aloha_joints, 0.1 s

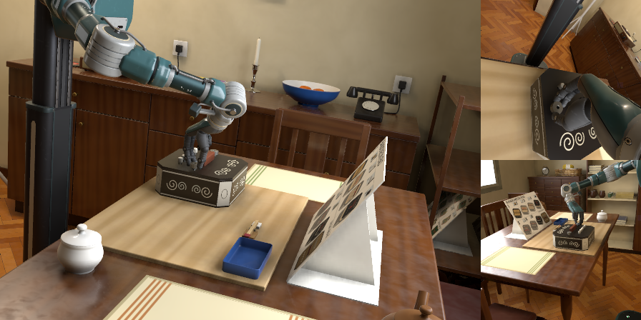R joints 67 28 -89 69 108 -90 -117, 487 -86 879, 1 0 -100, -91 41 -1, 17, tips 14 28 124, 24 60 126, 6 59 125, -10 42 56, -22 42 51. Torso joints 786. Base. Camera 1134 -1366 1321, -36 89 -28, 90 41 13
[1.176, 0.496, -1.545, 1.212, 1.877, -1.570, -2.050, 0.17, 0.014, 0.028, 0.124, 0.024, 0.060, 0.126, 0.006, 0.059, 0.125, -0.010, 0.042, 0.056, -0.022, 0.042, 0.051, 0.786, 0.000, 0.000, 0.000]

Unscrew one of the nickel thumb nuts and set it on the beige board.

[1.221, 0.375, -1.629, 1.160, 1.750, -1.764, -2.438, 0.02, 0.015, 0.046, 0.119, 0.022, 0.048, 0.121, 0.006, 0.052, 0.121, -0.011, 0.043, 0.056, -0.021, 0.042, 0.051, 0.786, 0.000, 0.000, 0.000]
